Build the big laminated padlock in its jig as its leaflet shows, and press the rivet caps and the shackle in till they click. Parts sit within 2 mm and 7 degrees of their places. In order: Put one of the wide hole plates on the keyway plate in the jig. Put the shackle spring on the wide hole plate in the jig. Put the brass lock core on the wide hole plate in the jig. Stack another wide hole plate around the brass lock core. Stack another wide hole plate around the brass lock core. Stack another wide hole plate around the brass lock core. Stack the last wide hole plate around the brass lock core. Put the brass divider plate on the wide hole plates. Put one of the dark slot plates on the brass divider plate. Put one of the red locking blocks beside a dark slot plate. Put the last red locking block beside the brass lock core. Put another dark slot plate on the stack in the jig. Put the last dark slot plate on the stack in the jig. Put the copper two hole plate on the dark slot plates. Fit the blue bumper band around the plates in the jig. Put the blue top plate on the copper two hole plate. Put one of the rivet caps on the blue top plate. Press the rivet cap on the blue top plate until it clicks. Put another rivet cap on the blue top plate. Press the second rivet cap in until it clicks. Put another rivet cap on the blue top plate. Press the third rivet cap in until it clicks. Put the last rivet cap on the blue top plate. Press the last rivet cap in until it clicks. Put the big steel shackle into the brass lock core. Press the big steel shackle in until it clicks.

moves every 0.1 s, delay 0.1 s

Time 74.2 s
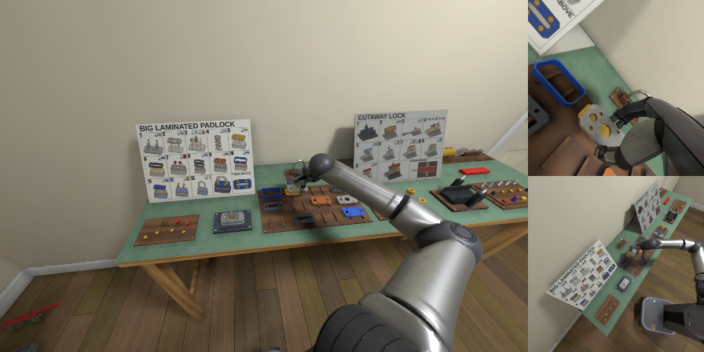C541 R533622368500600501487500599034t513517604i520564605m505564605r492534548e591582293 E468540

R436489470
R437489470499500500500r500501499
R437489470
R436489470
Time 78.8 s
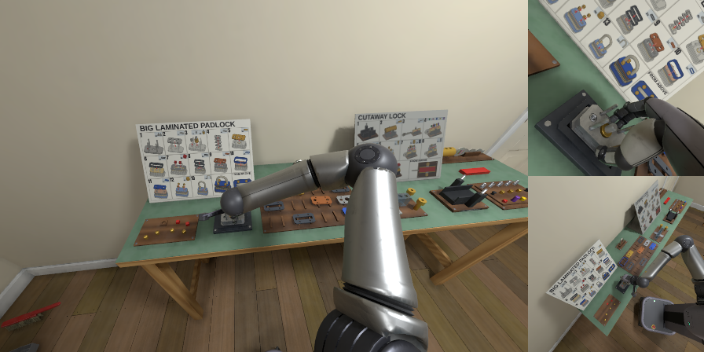C541 R479630342496600499487500599036t512516604i520565605m505565605r492536547e553555312 E468540

Rt500497500i500503500m500503500
Rt500496500i500504500m500504500
Rt500495500i500504500m500505500r500499504
Ri500502500m500502500r500499505
Rr500500506
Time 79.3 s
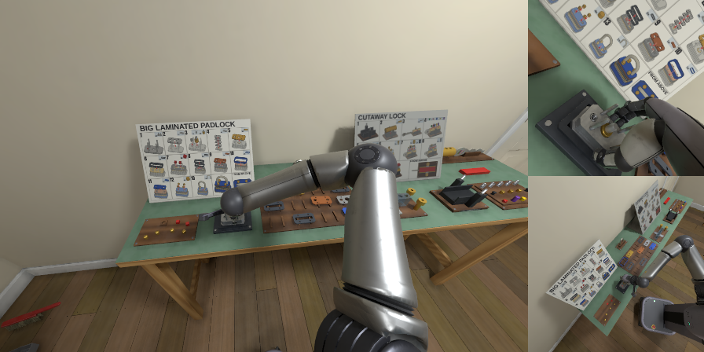C541 R479631341496600499487500599046t512511604i520569605m505570605r492535549e553555312 E468540

Rr500499505
hold
hold
R500498499r500500501
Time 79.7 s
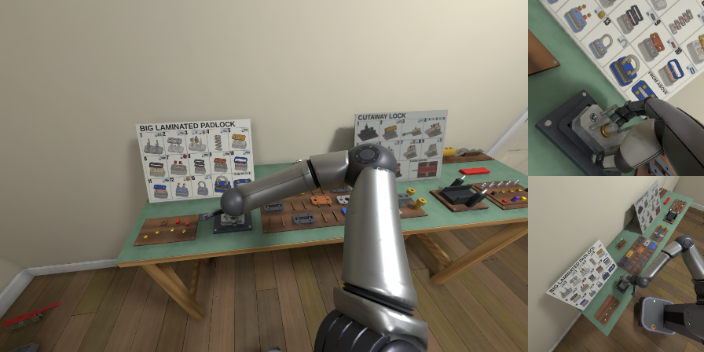C541 R479631341496600499487500599047t512509604i520569605m505570605r492533555e553555312 E468540

R500488499
R502476500t500499500i500501500m500501500
R511466502
R525463505
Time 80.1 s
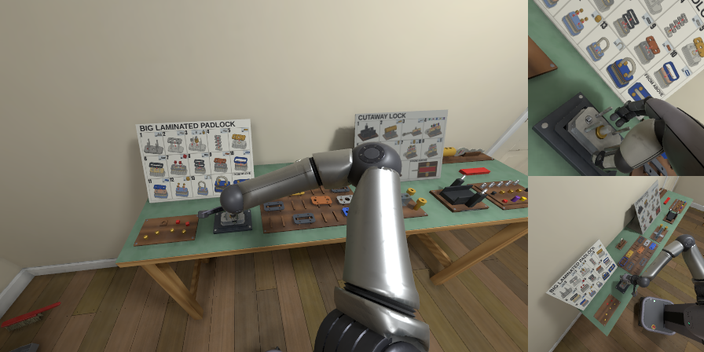C541 R480625342496600499487500599048t512509604i520570605m505570605r492534555e555553310 E468540

R543473509500500499500e549509483
R556485512e559523480
R564497513
R567503513500500499500
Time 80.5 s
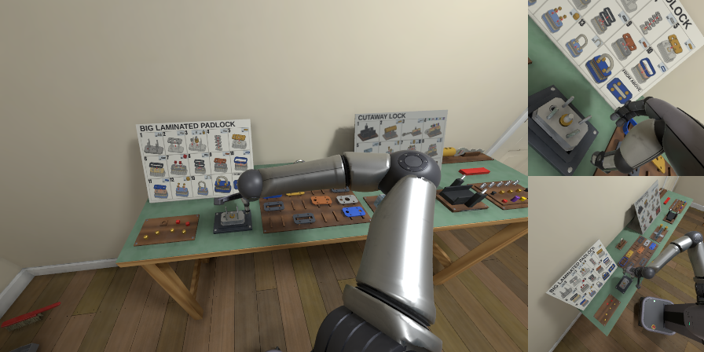C541 R495618346496600499487500599049t512509604i520570605m505570605r492534555e572558305 E468540

R568506513
R568507513
R567508513500500499500
R567508513500500498500
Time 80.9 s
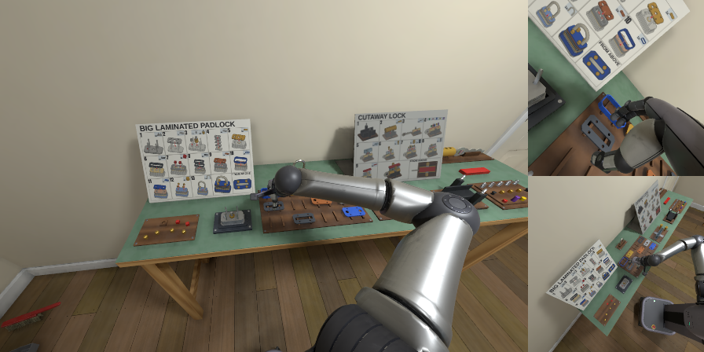C541 R517620351496600500487500599049t512509604i520570605m505570605r492534555e590578295 E468540

R567509514e519572463
R568509514
R570509514
R571508514500501498500
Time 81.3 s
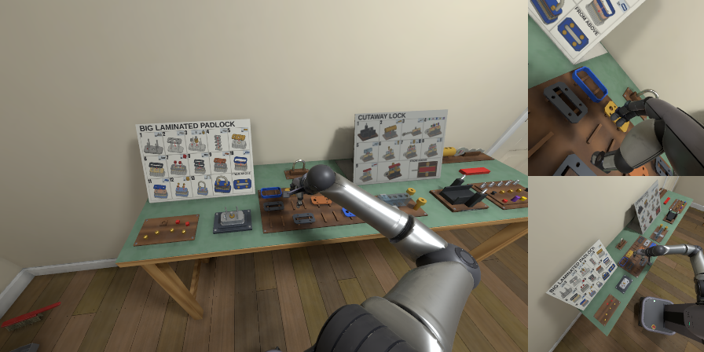C541 R538623356497600500487500599049t512509604i520570605m505570605r492534555e595599283 E468540

R571507514
R570507514500500498500e501521479
R569507514e500516484
R569507514501500498500e500511488
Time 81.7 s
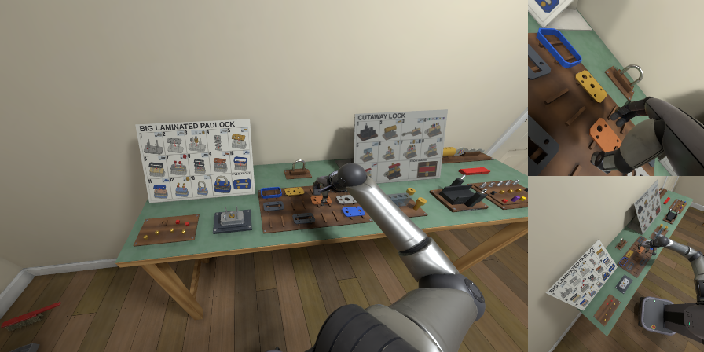C541 R560625361499600499487501599049t512509604i520570605m505570605r492534555e596607276 E468540

R567507514e500506493
R564506514e501501497
R554505512e500499501
R542504509
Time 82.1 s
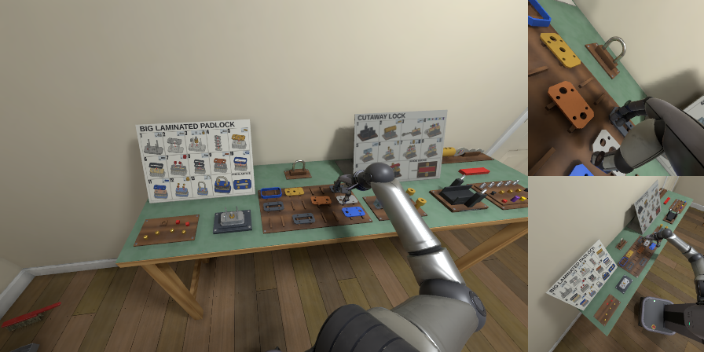C541 R580628366499600500487500599049t512509604i520570605m505570605r492534555e596609274 E468540

R526502505
R513501502
hold
hold
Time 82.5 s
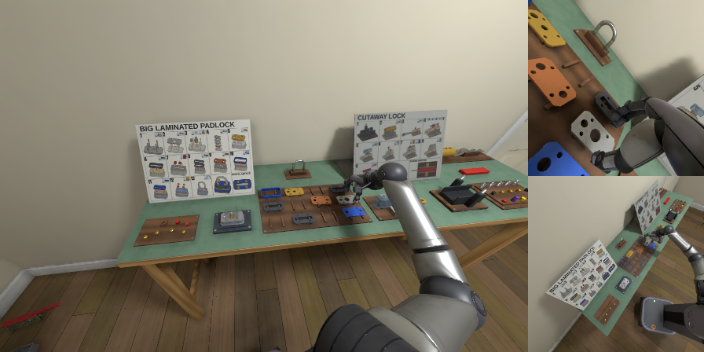C541 R587628368500600500487500599049t512509604i520570605m505570605r492534555e596608274 E468540

hold
hold
R499506500
R499512501
R499517500
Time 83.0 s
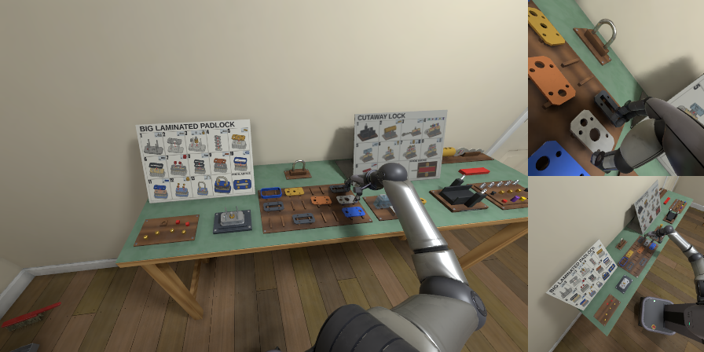C541 R587630368500600500487500599049t512509604i520570605m505570605r492534555e596609274 E468540

R499517500
R499512499
hold
hold
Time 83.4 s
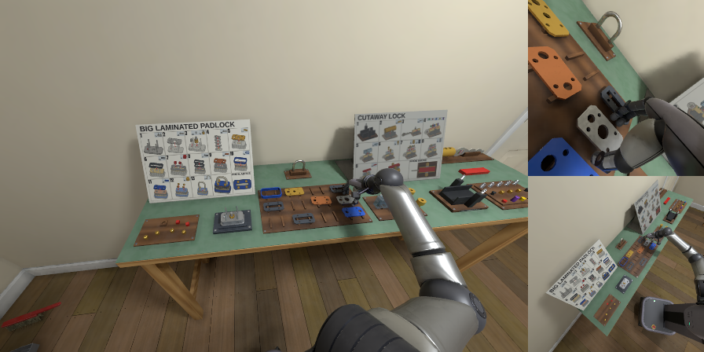C541 R587634368500600500487500599049t512509604i520570605m505570605r492534555e596610273 E468540

hold
R499500500t500505500i500495500m500496500
hold
Rt500505500i500495500m500495500
Rt500501500i500500501m500500501
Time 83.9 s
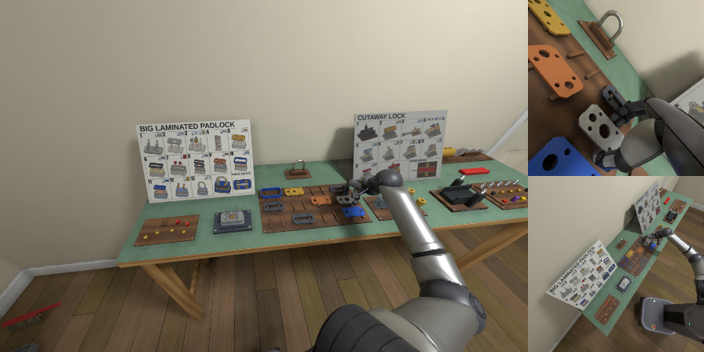C541 R587635368500600500487500599042t512512604i520566605m505567605r492534555e596610273 E468540

Rt500506500i500497500m500498500
Rt501514498i500493499m500494499r500500498
Rt502523495i499488498m500489497
Rt502518496i499491498m500491498r500500497
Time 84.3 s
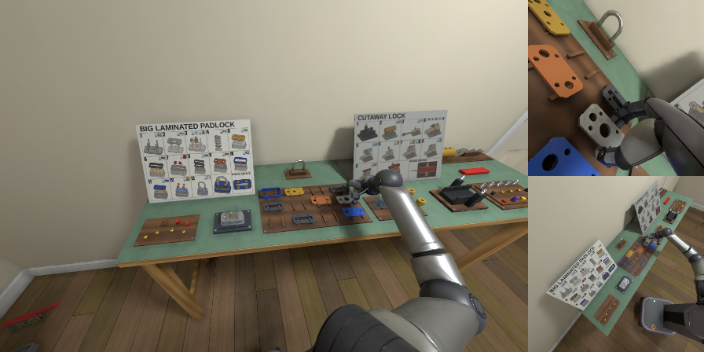C541 R587635368500600500487500599035t513516604i520564605m505565605r492534554e596610273 E468540

R498497500t501518496i499490498
R497487499t502520495i499489498m500491498r500500498
R491476498t502522494i499487498m500489497r500500498e500495506
R474472494r500500498e500496505
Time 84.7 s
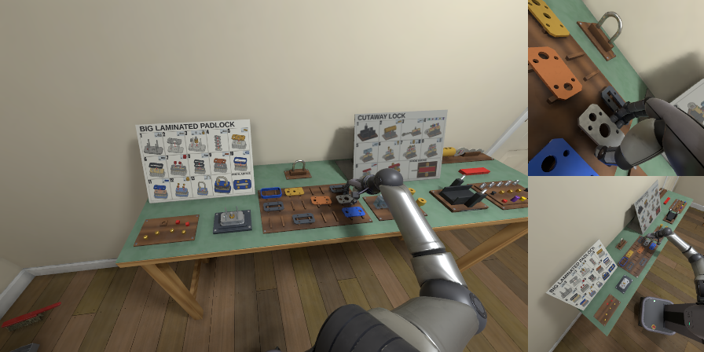C541 R587632368500600500487500599035t513517604i520564605m506564605r492534551e596609273 E468540

R455475490r500500498e500497504
R439481487e500497504
R431486485r500501498e500495506
R427489484e499492510
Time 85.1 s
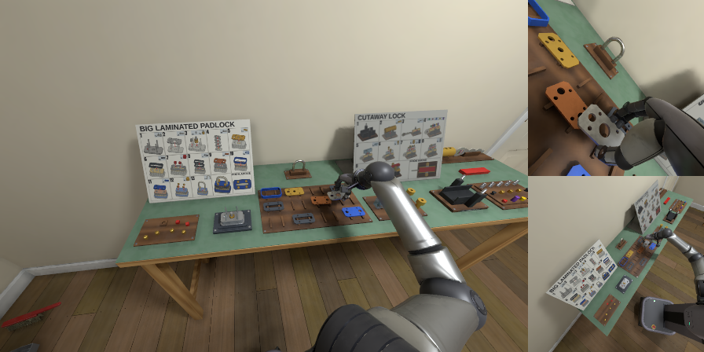C541 R571625364500600500487500599034t513517604i520563605m506564605r492534549e596608275 E468540

R426491483e499488514
R426491483e498482519
R426491483r500501499e497475524
R426490483
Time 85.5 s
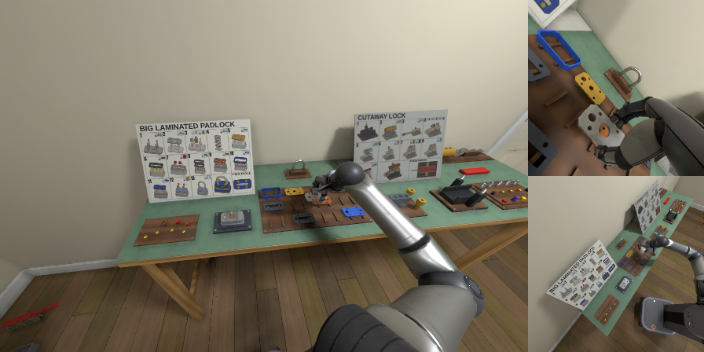C541 R548622359500600500487500599034t513517604i520563605m506564605r492535548e596603280 E468540

R427490483
R427491483
R427491483
R427491483e468424540
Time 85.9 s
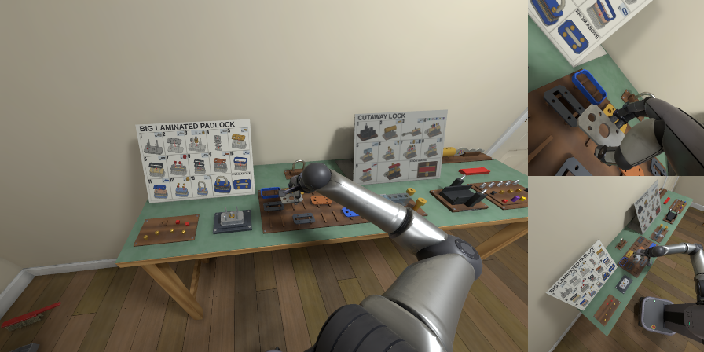C541 R525619353501600501487500599034t513517604i520563605m506564605r492536547e592586291 E468540

R426492483e458424538
R425493483e446429536
R424495483
R426498483
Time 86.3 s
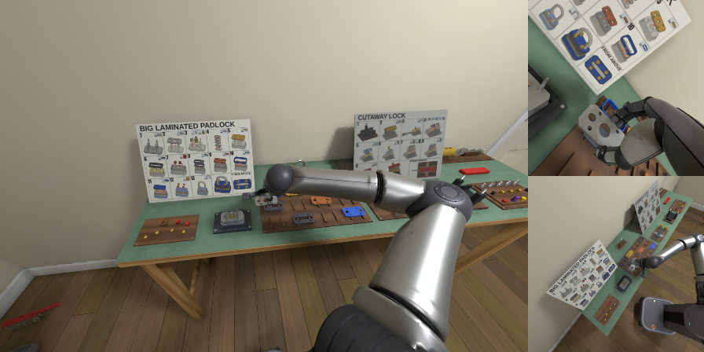C541 R502617348501600500487500599034t513517604i520563605m506564605r492536547e577562303 E468540

R429502483
R439504485
R452505488
R470503492
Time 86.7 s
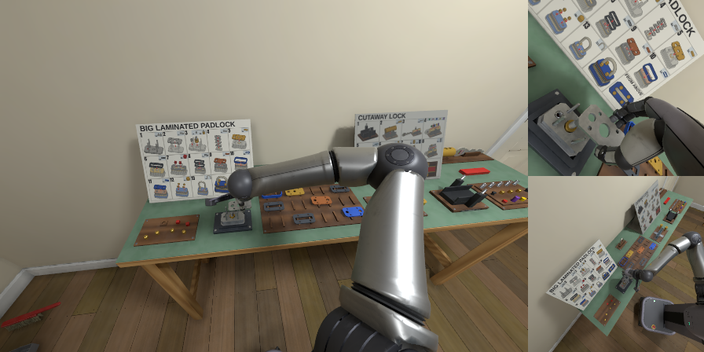C541 R483618343500600500487500599034t513517604i520563605m506564605r492536547e558551309 E468540

R484501495
hold
R498499498
hold
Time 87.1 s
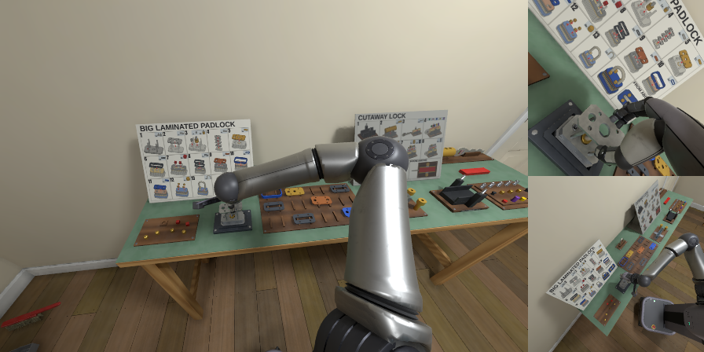C541 R479619342500600500487500599034t513517604i520563605m506564605r492536547e553550309 E468540

hold
R500499498500501502500
R501500497499502505500
R501502497499502506500
R501504497
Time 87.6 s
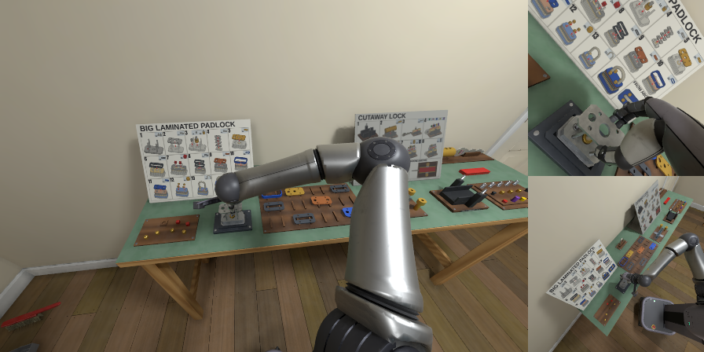C541 R479619342496600499488500599034t513517604i520563605m506564605r492536547e555551309 E468540

R501505498
R500506499
R499506499e500506503
R499506499
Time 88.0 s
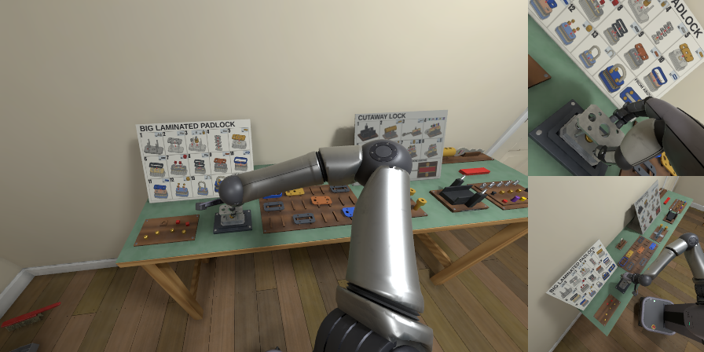C541 R479621341494600499489500599034t513517604i520563605m506564605r492536547e556552310 E468540

R499506499
R500507499
R500507499
R500507499
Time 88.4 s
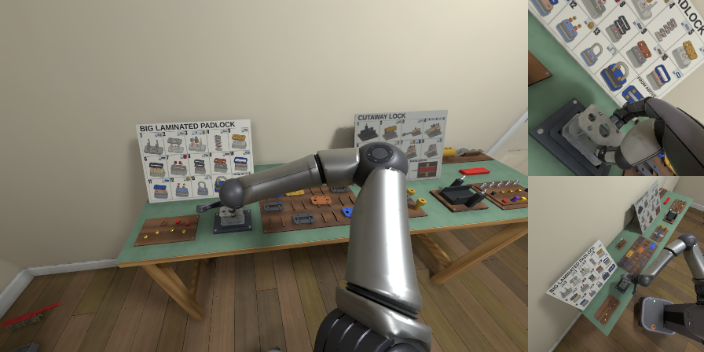C541 R479624342494600499489500599034t513517604i520563605m506564605r492536547e555553311 E468540

R499506499
R499506499t503523494m499489498r499501499
R499506499
R499506499
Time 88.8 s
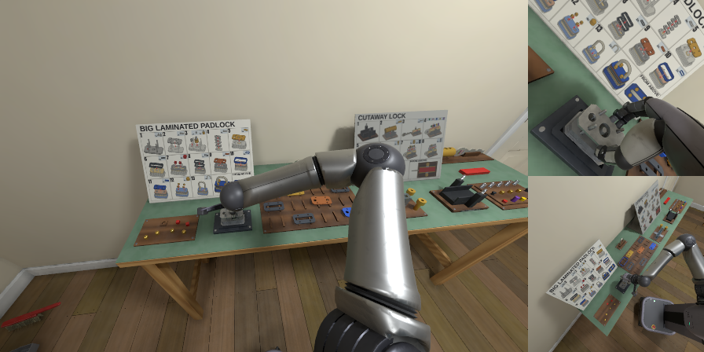C541 R479626341494600499489500599034t513517604i520563605m505564605r491536547e555554311 E468540

R499506499
R499506499
R499507499
R500507499
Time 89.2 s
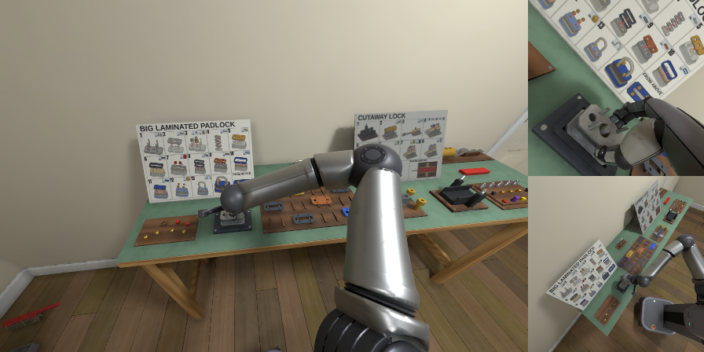C541 R479628341494600499489500599034t513517604i520563605m505564605r491537546e554555312 E468540

R500505499
R499503499
hold
hold
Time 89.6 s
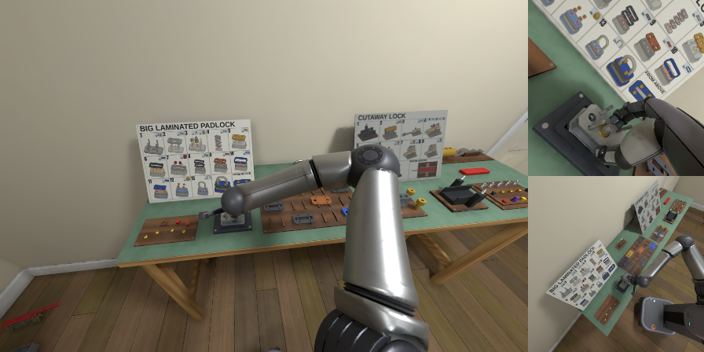C541 R479630342494600499489500599034t513517604i520563605m505564605r491537546e553555312 E468540

hold
Rt501512498i500494499m500495499
Rt501500500i500499500m500499500
Rt500498500i500502500m500501500
Rt500497500i500503500m500503500
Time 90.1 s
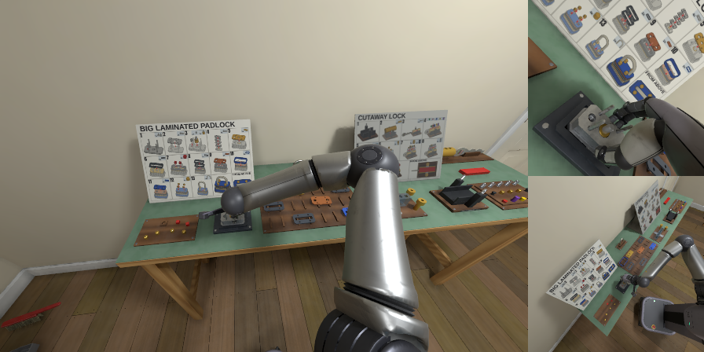C541 R479630342494600499489500599037t513515605i520565606m505565606r491537546e553555312 E468540

Rt500497500i500504500m500504500
Rt500494500i500505500m500506500r500499502
R500499499t500495500i500503500m500503500r500498505
Rt500497500m500501500r501498506
